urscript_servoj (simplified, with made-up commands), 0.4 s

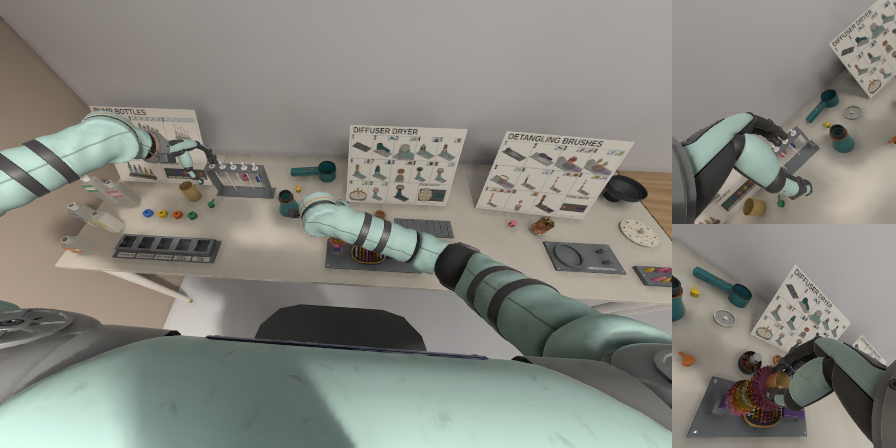R joints 42 6 -62 94 57 -140 148, 400 22 226, 1 0 -100, 90 -44 1, 18, tips 13 23 104, 20 52 104, 5 55 106. L joints 29 83 -37 103 92 -50 38, 471 378 338, -1 -19 -98, -99 11 -1, 61, tips 13 -3 105, 18 -76 105, 3 -76 105. Torso joints 435. Base. Camera 62 6 773, 52 3 -85, 7 -100 0
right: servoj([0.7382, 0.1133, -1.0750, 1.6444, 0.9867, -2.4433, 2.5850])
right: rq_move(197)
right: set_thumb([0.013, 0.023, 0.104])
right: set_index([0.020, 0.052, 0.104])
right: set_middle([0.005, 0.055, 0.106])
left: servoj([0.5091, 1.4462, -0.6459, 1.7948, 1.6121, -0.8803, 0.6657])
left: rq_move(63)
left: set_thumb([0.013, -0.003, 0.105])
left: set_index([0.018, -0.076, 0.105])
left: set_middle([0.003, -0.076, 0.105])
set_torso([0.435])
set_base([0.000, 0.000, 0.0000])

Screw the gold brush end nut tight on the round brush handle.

right: servoj([0.7380, 0.1115, -1.0746, 1.6439, 0.9868, -2.4467, 2.5861])
right: rq_move(188)
right: set_thumb([0.013, 0.021, 0.104])
right: set_index([0.020, 0.054, 0.105])
right: set_middle([0.005, 0.057, 0.106])
left: servoj([0.5080, 1.4467, -0.6454, 1.7948, 1.6127, -0.8792, 0.6647])
left: set_middle([0.003, -0.075, 0.105])
set_base([0.000, 0.000, 0.0003])
